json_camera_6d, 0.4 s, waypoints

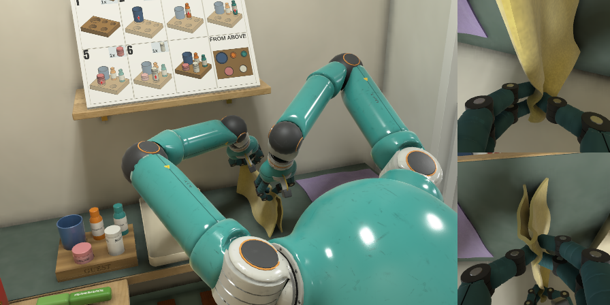R 114 103 1163, -3 57 82, -97 19 -17, 0, tips 0 -4 141, 12 11 144, -12 10 145. L 60 24 1340, 21 35 91, -92 40 6, 0, tips 0 10 142, 12 -6 145, -12 -6 145. Base. Camera 703, -6 -91 -42
{"right": {"position": [0.114, 0.103, 1.163], "rotation": [0.249, 0.799, -0.548, -0.968, 0.185, -0.170], "gripper": 0.000, "thumb": [0.000, -0.004, 0.141], "index": [0.012, 0.011, 0.144], "middle": [-0.012, 0.010, 0.145]}, "left": {"position": [0.060, 0.024, 1.340], "rotation": [0.340, 0.849, -0.406, -0.916, 0.396, 0.061], "gripper": 0.000, "thumb": [0.000, 0.010, 0.142], "index": [0.012, -0.006, 0.145], "middle": [-0.012, -0.006, 0.145]}, "base": [0.000, 0.000, 0.000]}

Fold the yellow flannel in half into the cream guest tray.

{"right": {"position": [0.114, 0.103, 1.163], "rotation": [0.249, 0.799, -0.547, -0.968, 0.185, -0.170], "gripper": 0.000, "thumb": [0.000, 0.011, 0.132], "index": [0.012, -0.001, 0.139], "middle": [-0.012, -0.007, 0.138]}, "left": {"position": [0.060, 0.024, 1.340], "rotation": [0.339, 0.849, -0.404, -0.916, 0.395, 0.061], "gripper": 0.000, "thumb": [0.000, -0.007, 0.134], "index": [0.012, 0.011, 0.137], "middle": [-0.012, 0.010, 0.137]}, "base": [0.000, 0.000, 0.000]}
